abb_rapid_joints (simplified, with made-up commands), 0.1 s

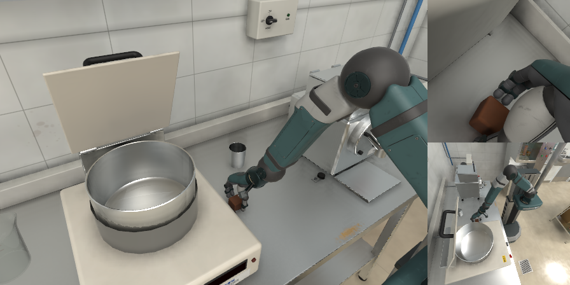R joints 86 46 110 -12 4, 113 -555 25, 4 2 -100, 1 -100 -2, 60, tips 15 9 124, 22 84 125, 4 84 125. Torso joints 653. Camera 525 -39 713, -43 -70 -57, -85 52 1
MoveAbsJ [86.3,46.1,110.3,-12.3,3.9], v10, fine, tool0;
g_MoveTo 59.9;
Set_thumb [15.4,9.2,124.4];
Set_index [21.6,83.9,125.1];
Set_middle [3.9,84.3,125.0];
Set_torso [652.8];

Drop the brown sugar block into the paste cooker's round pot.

MoveAbsJ [86.3,46.0,110.3,-12.2,3.9], v10, fine, tool0;
g_MoveTo 52.4;
Set_thumb [15.4,16.2,124.4];
Set_index [20.6,76.9,125.1];
Set_middle [3.9,78.3,125.0];
